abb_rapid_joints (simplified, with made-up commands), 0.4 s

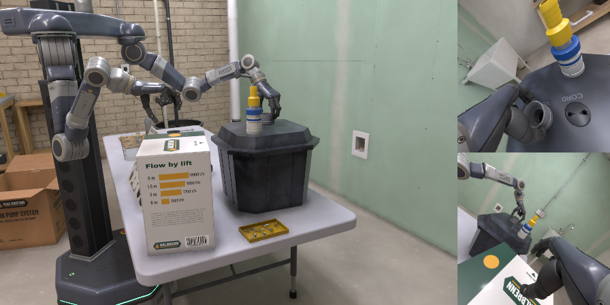R joints 44 14 -26 127 55 -91 -32, 420 -141 935, 30 29 -91, 66 63 42, 67, tips 15 6 125, 24 88 125, 7 87 125, -10 40 66, -21 39 59. L joints 31 58 -35 58 49 -76 -31, 655 272 857, -1 0 -100, -86 51 1, 51, tips 16 -14 125, 24 -80 125, 6 -80 125, -10 -41 61, -21 -40 55. Torso joints 511. Base. Camera 978 -1086 1107, -33 90 -28, 94 34 -4
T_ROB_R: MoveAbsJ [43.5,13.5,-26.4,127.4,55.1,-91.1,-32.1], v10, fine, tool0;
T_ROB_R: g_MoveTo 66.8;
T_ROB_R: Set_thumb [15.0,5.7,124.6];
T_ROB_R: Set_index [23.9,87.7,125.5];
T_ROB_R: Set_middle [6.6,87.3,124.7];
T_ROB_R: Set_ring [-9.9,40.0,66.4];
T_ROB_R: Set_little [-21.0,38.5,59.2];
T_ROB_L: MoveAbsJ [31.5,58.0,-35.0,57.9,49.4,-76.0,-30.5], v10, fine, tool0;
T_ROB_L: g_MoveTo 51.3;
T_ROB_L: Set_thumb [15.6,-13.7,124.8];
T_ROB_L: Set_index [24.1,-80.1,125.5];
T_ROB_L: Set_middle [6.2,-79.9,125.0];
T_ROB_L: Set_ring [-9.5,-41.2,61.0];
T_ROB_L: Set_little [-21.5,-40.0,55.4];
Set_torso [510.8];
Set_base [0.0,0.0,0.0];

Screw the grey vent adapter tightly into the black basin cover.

T_ROB_R: g_MoveTo 67.0;
T_ROB_R: Set_thumb [15.9,4.9,123.8];
T_ROB_R: Set_index [23.9,87.4,126.0];
T_ROB_R: Set_middle [6.1,87.2,124.4];
T_ROB_R: Set_ring [-10.0,40.0,66.2];
T_ROB_R: Set_little [-20.7,38.6,59.2];
T_ROB_L: MoveAbsJ [24.7,71.9,-32.1,27.1,66.6,-87.1,-77.5], v400, fine, tool0;
T_ROB_L: g_MoveTo 36.5;
T_ROB_L: Set_thumb [14.9,-17.8,124.6];
T_ROB_L: Set_index [23.9,-78.3,125.4];
T_ROB_L: Set_middle [6.1,-77.8,125.0];
T_ROB_L: Set_ring [-9.6,-41.3,60.8];
T_ROB_L: Set_little [-21.3,-40.0,55.4];
Set_base [-0.1,0.2,0.0];
